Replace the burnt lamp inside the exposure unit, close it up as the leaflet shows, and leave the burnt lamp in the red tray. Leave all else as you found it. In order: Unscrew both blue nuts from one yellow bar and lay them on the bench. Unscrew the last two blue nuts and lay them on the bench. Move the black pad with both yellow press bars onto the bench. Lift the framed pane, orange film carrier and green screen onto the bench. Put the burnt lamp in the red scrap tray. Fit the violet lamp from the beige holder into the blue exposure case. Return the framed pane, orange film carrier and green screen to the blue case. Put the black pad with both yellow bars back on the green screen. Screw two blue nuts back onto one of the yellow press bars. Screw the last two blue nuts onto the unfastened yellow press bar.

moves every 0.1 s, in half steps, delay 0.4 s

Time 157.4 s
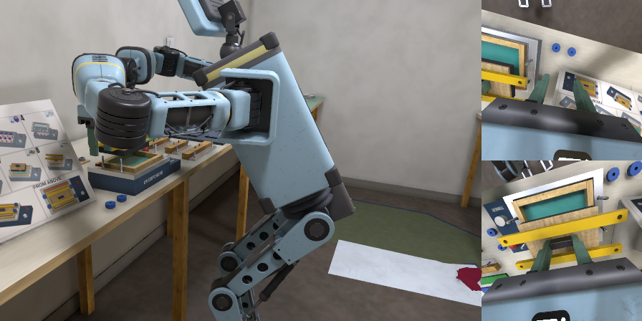C517 R415582543500600500467500405039e432524618 L413579497500600500468500405047e447540429

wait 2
R508502497
R518504496
R521506495
R518506496500502500500
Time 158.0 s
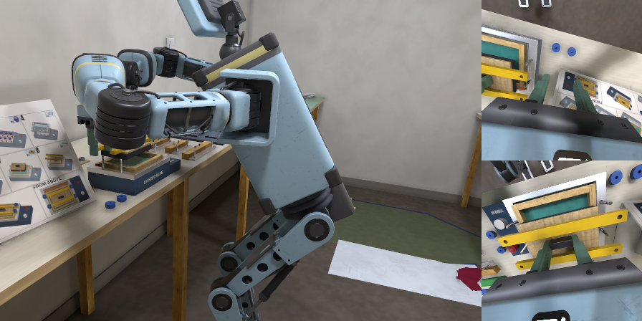C517 R416584542500600500468500405039e432525618 L413579497500600500468500405047e447539429

R513506498
R507506499
R503506499
R500506500
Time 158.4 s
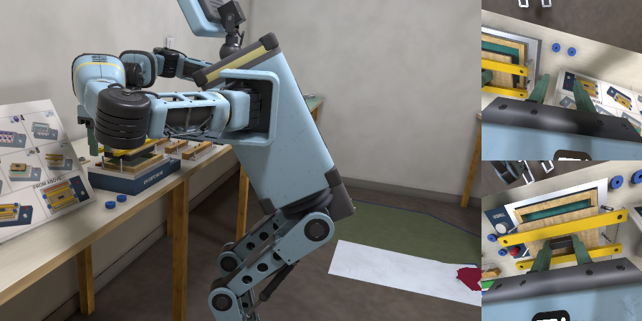C517 R419585542500600500468500405039e432525617 L413579497500600500468500405047e447539429

R500504500
R500504500
hold
hold
